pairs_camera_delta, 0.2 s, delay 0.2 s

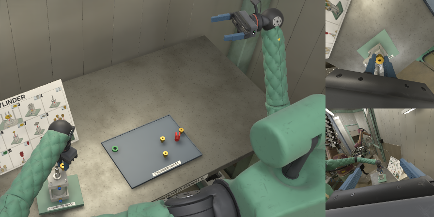R 211 -292 1645, -95 20 -24, -31 -68 66, 110. L -392 224 1780, -11 68 73, 85 44 -28, 21. Base. Camera 1656, 12 -68 -73

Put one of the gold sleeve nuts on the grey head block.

R: position x=+0 y=+0 z=+0 rotation rx=+0.0 ry=-0.1 rz=+0.1 | L: position x=+0 y=+5 z=+5 rotation rx=-1.4 ry=+7.8 rz=+8.3 grip=-21 | base forward=+0 left=+0 turn_left=+0.0
